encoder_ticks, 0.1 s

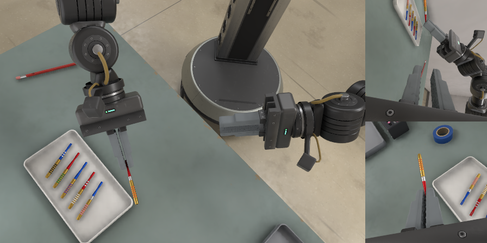R joints 108 58 -110 81 -37 8 -80, 718 -434 103, 70 30 -65, 36 -93 -5, 3. L joints 100 -11 -133 50 30 24 -165, 645 -250 141, 6 -97 -25, -27 -26 93, 16. Torso joints 570. Camera 875 -381 636, -42 9 -90, -4 99 11
3280,2708,793,2972,1627,2137,1143,3,3183,1927,535,2619,2387,2320,174,16,570

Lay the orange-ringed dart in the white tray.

3285,2639,792,2948,1538,1985,1329,0,3184,1928,535,2619,2386,2320,174,16,570
